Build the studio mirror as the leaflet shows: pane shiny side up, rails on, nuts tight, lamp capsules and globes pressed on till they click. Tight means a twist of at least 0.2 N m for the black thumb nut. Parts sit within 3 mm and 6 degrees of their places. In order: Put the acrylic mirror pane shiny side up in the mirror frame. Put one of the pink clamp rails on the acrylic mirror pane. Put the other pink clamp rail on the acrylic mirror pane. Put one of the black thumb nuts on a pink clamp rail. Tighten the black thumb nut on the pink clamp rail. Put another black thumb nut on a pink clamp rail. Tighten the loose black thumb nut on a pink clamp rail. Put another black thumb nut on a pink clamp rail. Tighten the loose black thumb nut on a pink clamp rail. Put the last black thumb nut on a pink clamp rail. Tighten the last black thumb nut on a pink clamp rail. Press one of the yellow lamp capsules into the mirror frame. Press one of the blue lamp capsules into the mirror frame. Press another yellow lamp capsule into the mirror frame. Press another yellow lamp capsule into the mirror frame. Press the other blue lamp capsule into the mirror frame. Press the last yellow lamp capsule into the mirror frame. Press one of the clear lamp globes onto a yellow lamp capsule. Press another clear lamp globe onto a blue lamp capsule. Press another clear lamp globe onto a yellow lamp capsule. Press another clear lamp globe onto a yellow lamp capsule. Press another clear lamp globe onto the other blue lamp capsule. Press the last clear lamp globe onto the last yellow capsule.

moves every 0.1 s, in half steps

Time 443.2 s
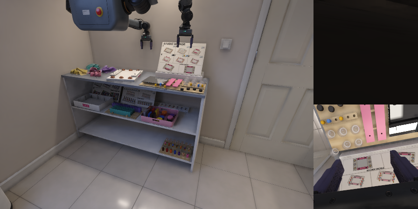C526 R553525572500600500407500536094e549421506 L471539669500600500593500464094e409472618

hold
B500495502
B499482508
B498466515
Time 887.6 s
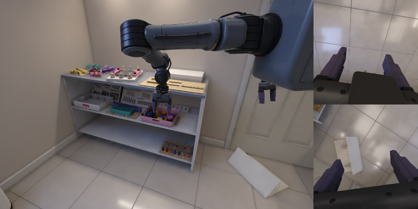C526 R680601472512594468407500463094e730495475 L505605440500600500592500460076e480503379

R500542500e500542500 L500542500e500540500
R500540500e500538500 L500540500e500540500
R500538500e500538500 L500538500e500540500
R500538500e500540500 L500538500e500540500
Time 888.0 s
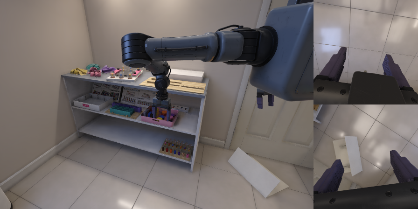C526 R680610472512594468407500463094e730504475 L505614440500600500592500460076e480512379

R500538500e500540500 L500538500e500540500
R500542500e500540500 L500542500e500540500
R500542500e500540500 L500542500e500540500
R500538500e500540500 L500538500e500540500
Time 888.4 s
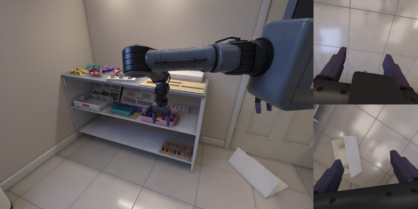C526 R680619472512594468407500463094e730513475 L505623440500600500592500460076e480521379

R500540500e500540500 L500540500e500540500
R500540500e500540500 L500540500e500540500
R500540500e500540500 L500540500e500540500
R500538500e500538500 L500538500e500540500
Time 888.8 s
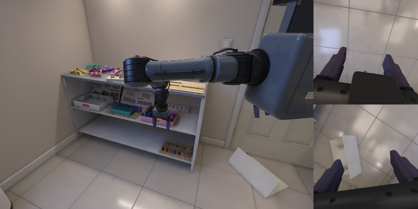C526 R680627472512594468407500463094e730522475 L505632440500600500592500461076e480529379

R500538500e500538500 L500538500e500540500
R500542500e500542500 L500542500e500540500
R500542500e500542500 L500542500e500540500
R500538500e500540500 L500538500e500540500
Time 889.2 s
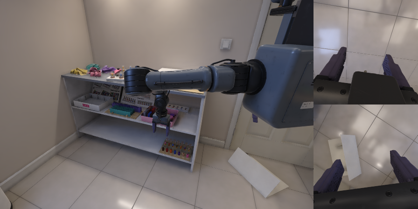C526 R680636472512594468407500463094e730531475 L505641440500600500592500460076e480538379

R500536500e500538500 L500536500e500540500
R500540500e500540500 L500540500e500540500
R500542500e500540500 L500542500e500540500
R500540500e500540500 L500540500e500540500
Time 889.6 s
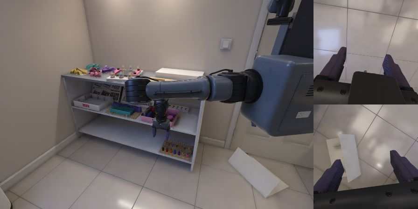C526 R680645472512594468407500463094e730539475 L505650440500600500592500461076e480547379

R500540500e500540500 L500540500e500540500
R500538500e500538500 L500538500e500540500
R500530500e501534498 L500532500e500538497
R500524500e504530498 L500524500e501534496
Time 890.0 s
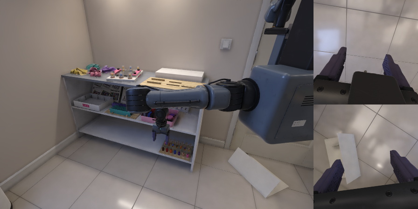C526 R680653472512594468407500463094e730548475 L505657440500600500592500461076e480556379

R500518500e501522498 L500516500e500524497
R500512500 L500510500e500512500
hold
hold
L500502500
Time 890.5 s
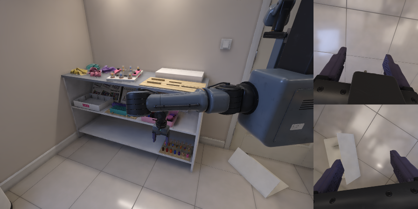C526 R680655472512594468407500463094e730551475 L505659440500600500592500461076e480559378

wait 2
L500502500
R500504500 L500506500
R500512500e500512500 L500512500e500512500
R500522500e500524500 L500522500e501524498
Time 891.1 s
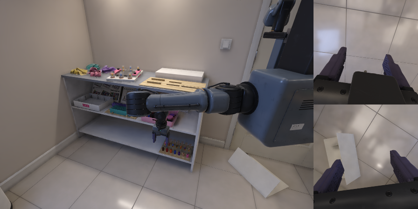C526 R680655472512594468407500463094e730552475 L505660440500600500592500461076e480560379

R500530500e500532500 L500530500e500532497
R500536500e500536500 L501536498e500536500
R500544500e499542502 L500544500e500540500
R500552500e499546502 L500552500e500542503
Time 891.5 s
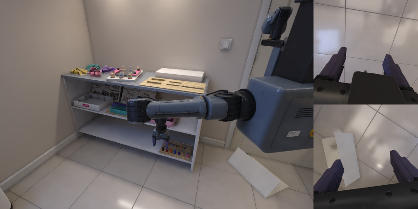C526 R680664472512594468407500463094e730560475 L505669440500600500592500461076e480568379

R500550500e499546502 L500548500e500542503
R500542500e500542500 L500542500e500540500
R500538500e500540500 L500540500e500540500
R500540500e500540500 L500540500e500540500
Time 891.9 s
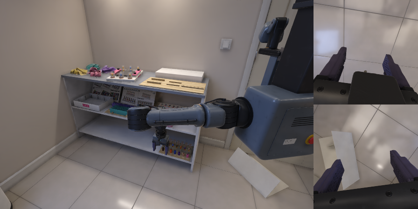C526 R680674472512594468407500463094e730569475 L505679440500600500592500460076e480577379

R500538500e500538500 L500538500e500538500
R500536500e500536500 L500536500e500536500
R500536500e500536500 L500536500e500536500
R500538500e500538500 L500536500e500538500
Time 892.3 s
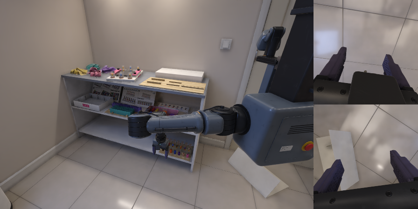C526 R680682472512594468407500463094e730578475 L505687440500600500592500461076e480585379

R500538500e500538500 L500536500e500538500
R500536500e500536500 L500536500e500538500
R500536500e500538500 L500538500e500538500
R500538500e500538500 L500538500e500538500
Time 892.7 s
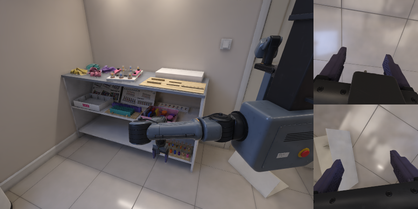C526 R680691472512594468407500463094e730586475 L505695440500600500592500461076e480594379

R500538500e500538500 L500538500e500538500
R500540500e500540500 L500540500e500538500
R500540500e500538500 L500540500e500538500
R500538500e500536500 L500538500e500538500
